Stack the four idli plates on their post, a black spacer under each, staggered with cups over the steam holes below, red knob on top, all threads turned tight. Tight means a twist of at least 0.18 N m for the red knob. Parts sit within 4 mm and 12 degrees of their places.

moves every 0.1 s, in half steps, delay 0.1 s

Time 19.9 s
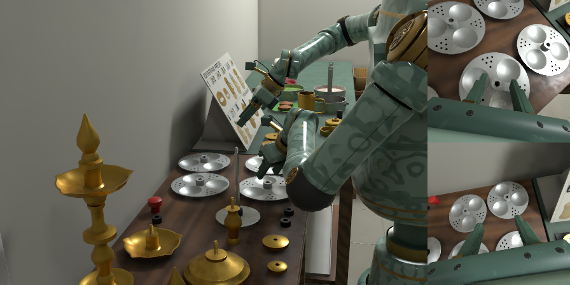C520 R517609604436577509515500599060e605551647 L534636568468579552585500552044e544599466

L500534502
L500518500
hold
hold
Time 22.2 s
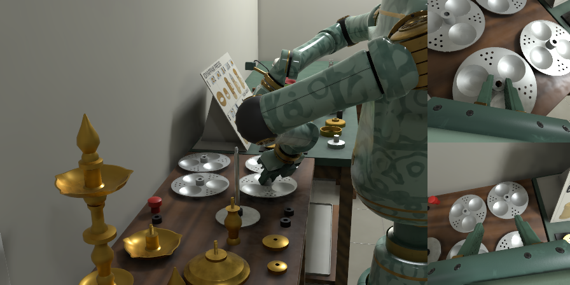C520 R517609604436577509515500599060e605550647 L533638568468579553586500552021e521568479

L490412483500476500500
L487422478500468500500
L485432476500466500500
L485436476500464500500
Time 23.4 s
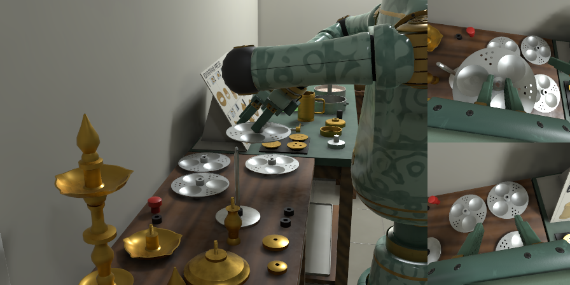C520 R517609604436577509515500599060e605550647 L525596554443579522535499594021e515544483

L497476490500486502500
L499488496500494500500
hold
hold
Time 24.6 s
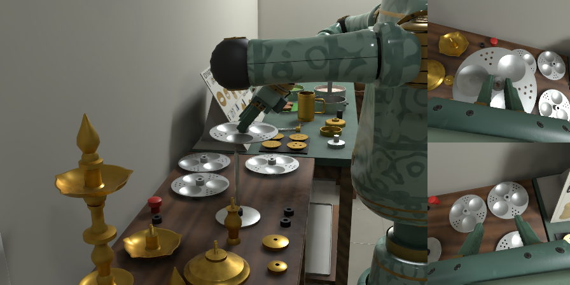C520 R517608604436577509515500599060e605550647 L514592535441579516525499597021e510540464

L487524476
L497528494
L500532500
L500542500
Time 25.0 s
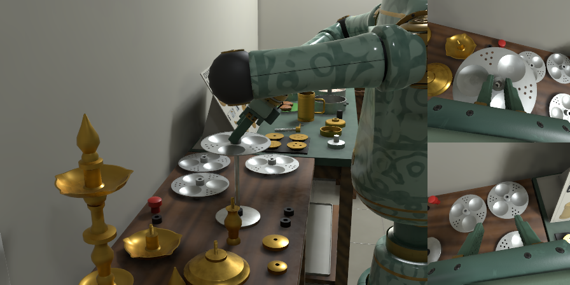C520 R517609604437577509515500599060e605550647 L510596528441579515525500597021e510544456

L502554498
L502572498
L500588500
L500596500
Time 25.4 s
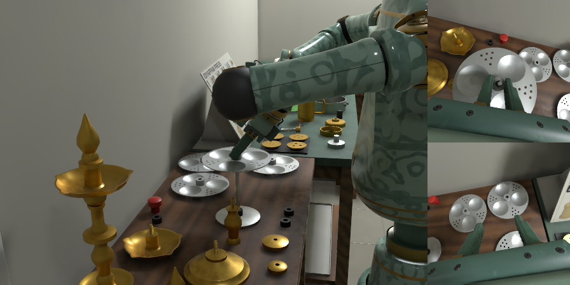C520 R517609604436577509515500599060e605550647 L510608528441579515525500597021e511552456

L500596498
L500592498
L500582498
L500560500
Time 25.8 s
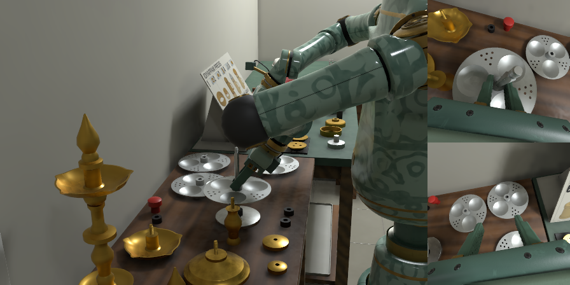C520 R517609604436577509515500599060e605550647 L510627528440579515525500597021e515564456

L500534500
L500516498
L500504498500500500523
hold
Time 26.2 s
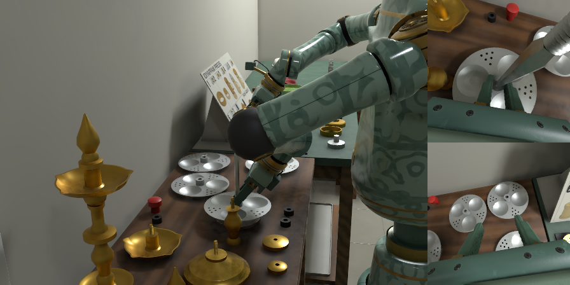C520 R517609604436577509515500599060e605550647 L510636529440579516525500597021e517568457

L500500500
hold
hold
hold
R509506475500492498500 L522482495
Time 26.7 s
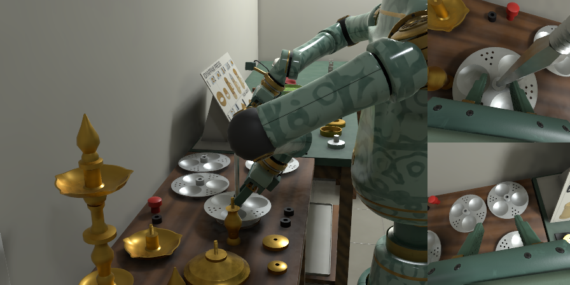C520 R517609604436577509515500599060e605550647 L510636528441579515525500597044e517569456

R517514449502482498500 L543462486
R528522422501472496500 L553442471
R532528407501466496500 L546432453500500500516
R535532400501462496500 L519428433500502502500
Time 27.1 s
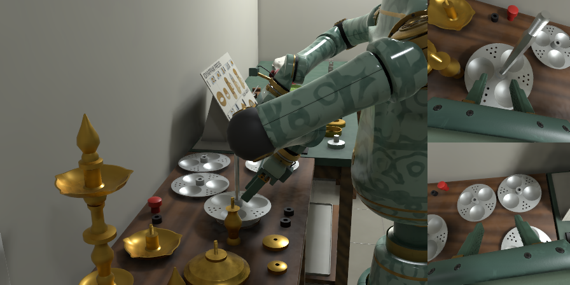C520 R521612592437578501500499600060e603553646 L518628524441579516525499597047e516568455

R535532398501462496500 L489430417
R537530398501462494500 L464442410
R537530398501462494500 L447456410498502500500
R539532400501462494500 L430478417500504502500
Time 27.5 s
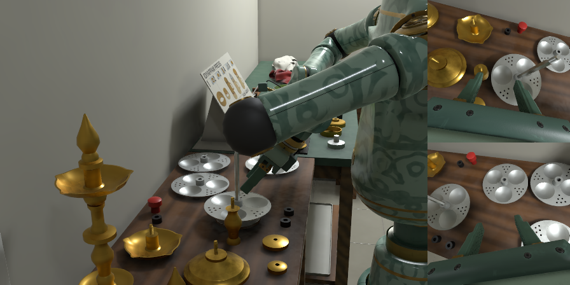C520 R528619571442580485473498596060e596560642 L515615507440579517526499596060e514559438

R539530400501462494500 L419496424500504502500
R539530400501462494500 L410510429
R537532402501464494500 L408516434500502502500
R537532402501464494500 L407518436500504502500
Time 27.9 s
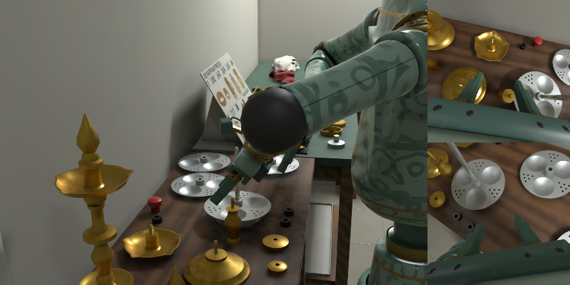C520 R536625550452583472448499585060e587568636 L498615492440578518529500596060e521550415

R538528406501464496500 L409518436500504502500
R532522425499470496500 L409518436500504502500
R521516449500480498500 L413516441
R510508472500490498500 L429512453500502502500e508486487
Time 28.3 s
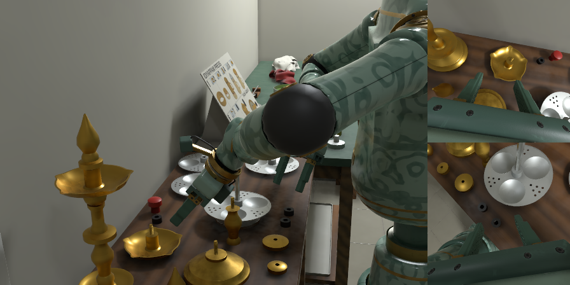C520 R543631533462585463430500571060e577575626 L478619479440577520531500595060e527547404

L451508466
L475504481
R502498502
L500500500
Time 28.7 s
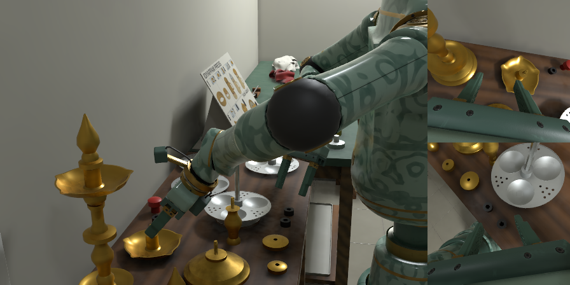C520 R544632531463585462428500569060e575576623 L469620473439577521532500595060e529545403

hold
R500502500500500500484
R498518498500498500500
R495536497
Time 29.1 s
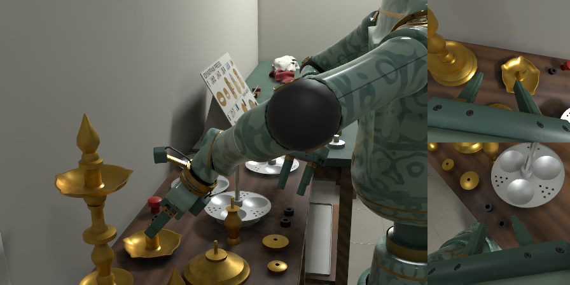C520 R544632531463585462428500569044e575576623 L469621473439577520532500595060e529545403

R495550497500498500500
R495554497
R498546498
R500532498
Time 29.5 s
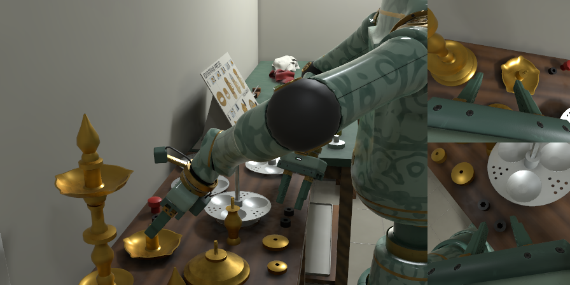C520 R543643530464585461427500568044e576580621 L469621473439577520532500595060e529545403

R500516500
hold
hold
R500500500500500500468
hold
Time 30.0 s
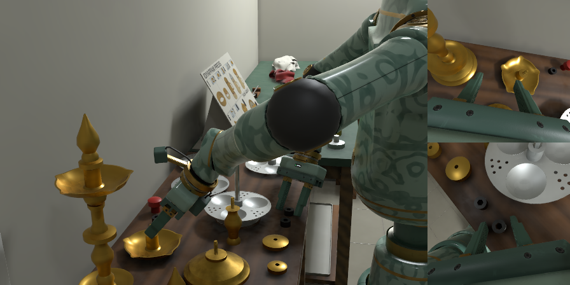C520 R543646530464585461427500568044e577581620 L469621473439577520532500595060e529545403

hold
hold
hold
R502498500
R502494500
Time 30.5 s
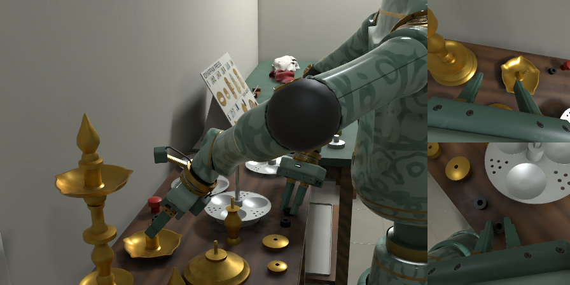C520 R542646530464585461427500568021e577581620 L469621473439577520532500595060e529545403

R500472500
R496444501
R486416500
R474400500
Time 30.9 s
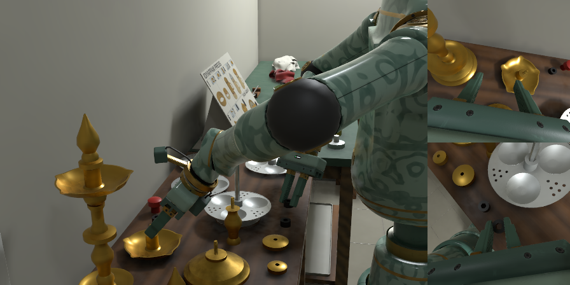C520 R542638530464585461427500568021e576579621 L469621473439577520532500595060e529545403

R461396497
R451398497
R443402498
R437406498500502500500
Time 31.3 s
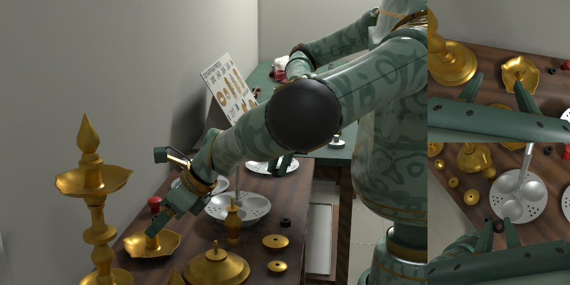C520 R533617530464585461427500568021e567567623 L469621473439577520532500595060e529545403

R433412497
R433416497
R445432497
R462452499
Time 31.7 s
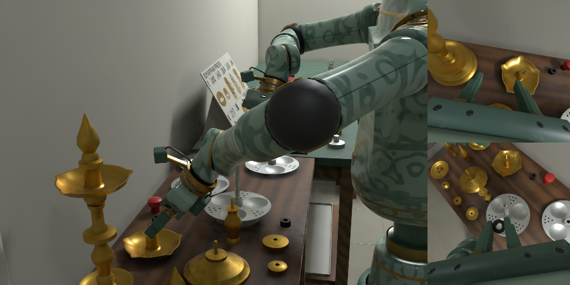C520 R520599529464585462428500569021e559552621 L469621473439577520532500595060e528545403

R480474501498502502500
hold
hold
hold
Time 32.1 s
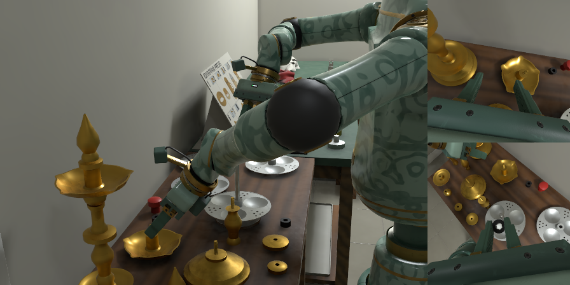C520 R516594529463584462428500570021e557548620 L469621473439577520532500595060e528545403

R482504488
R465510479
R469518480
R486524490
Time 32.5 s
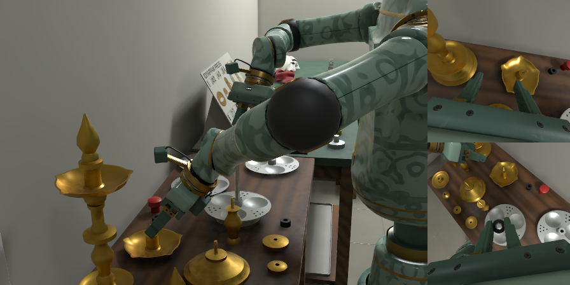C520 R511596526463585462428500570021e555548618 L469621473439577520532500595060e529545403

R498530498
R502536500
R502548500
R502562500
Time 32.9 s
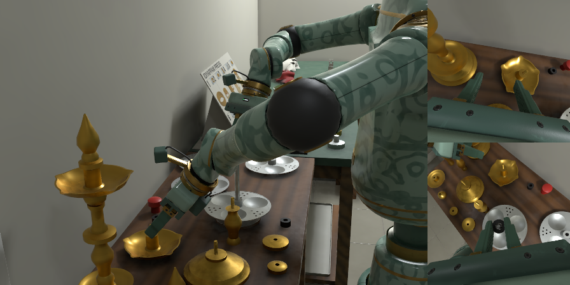C520 R510603526463584462428500570021e555553616 L469621473439577520532500595060e529545403

R500580500500502500500
R500594502
R502598502
R502588502
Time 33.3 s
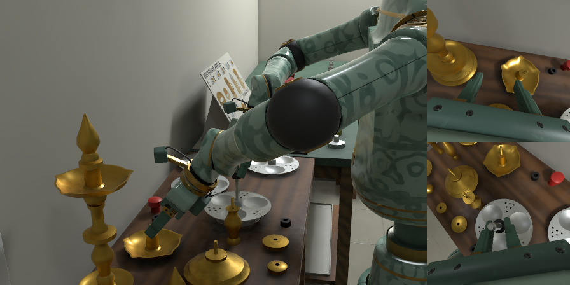C520 R510623526463585462429500570021e558566614 L469621473439577520532500595060e529545403

R502566502
R500540502
R502518502
R502506502502500500523e504508497
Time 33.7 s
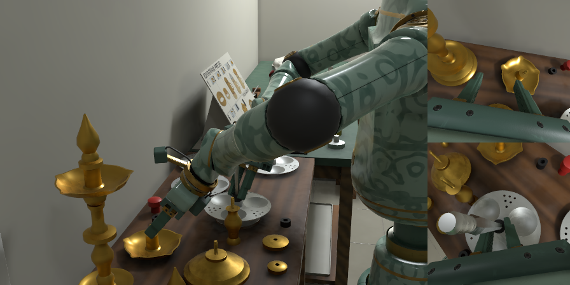C520 R510633526462584462429500570021e560571612 L469621473439577520532500595060e529545403

hold
hold
hold
hold
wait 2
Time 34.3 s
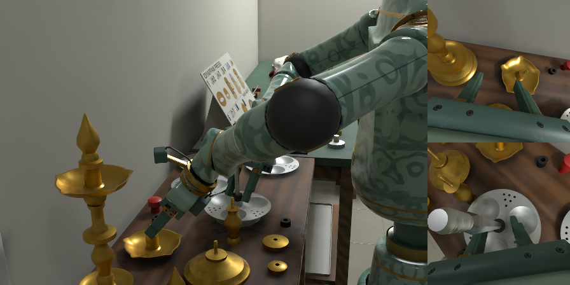C520 R511633526463585462429500570044e561572612 L469621473439577520532500595060e529545403

hold
R500496500
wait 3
R516484514
R531468532
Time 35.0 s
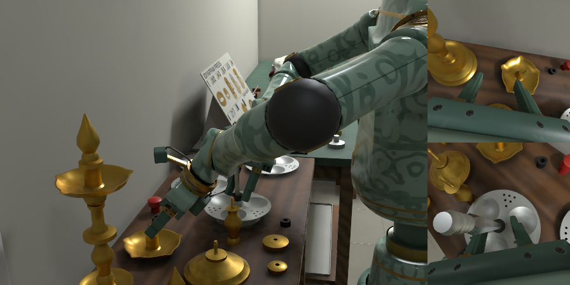C520 R510633526463585462429500570044e561571612 L469621473439577520532500595060e529545403

R534456558500506500500
R528458575498514500516
R505476584500526500500
R482494587500534500500
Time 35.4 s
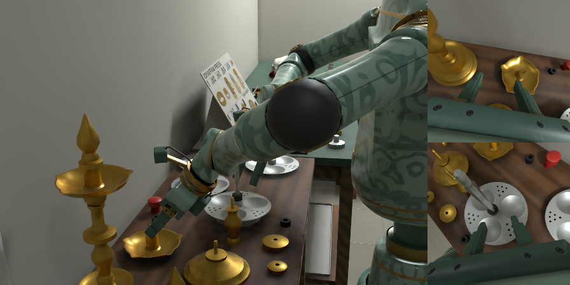C520 R516625537461584463432500573060e567567623 L469621473439577520532500595060e529545403

R468504589500538502500
R468506591500538502500
R468506591500538502500
R470506591500540502500
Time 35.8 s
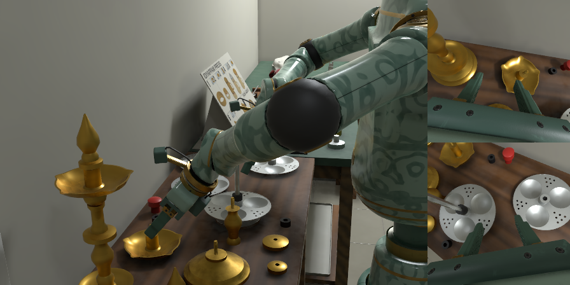C520 R511625555452584474453500588060e575565630 L469621473439577520532500595060e529545403

R470506589500540502500
R470504589500538502500
R470504589500538502500
R470504591502538502500
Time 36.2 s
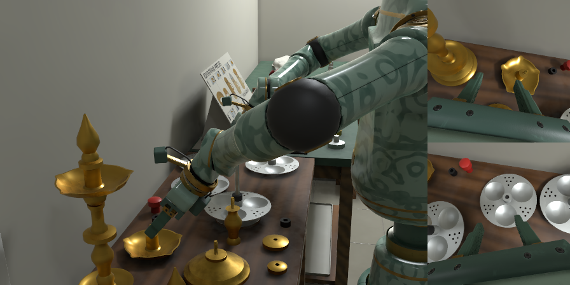C520 R505626573446583488479500598060e580564634 L469621473439577520532500595060e529545403

R472506589502538502500
R472504589500538502500
R474504588500538502500
R474504588500538502500
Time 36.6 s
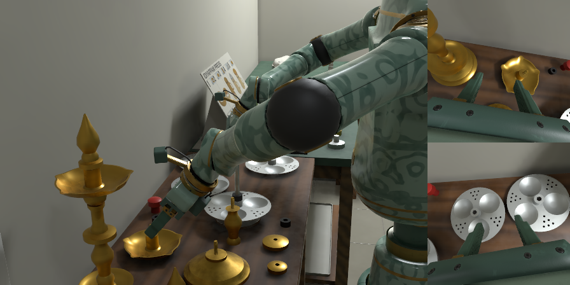C520 R498627592444583504506499600060e583563636 L469621473439577520532500595060e529545403

R473504586500538502500
R473504584500536502500
R479504567500528502500
R486502546500520500500
